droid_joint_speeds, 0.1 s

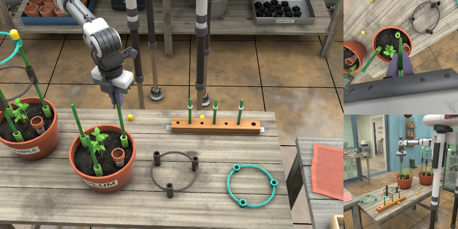R joints 48 101 -91 93 101 -88 60, 782 -6 371, 0 0 -100, 25 97 0, 10. Torso joints 668. Base. Camera 1510 331 1218, -63 -15 -76, -20 98 -3

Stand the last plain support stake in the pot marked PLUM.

[0.16, -0.07, -0.05, 0.22, -0.08, 0.08, 0.05, 1.00, 0.000, 0.000, 0.000, 0.00]
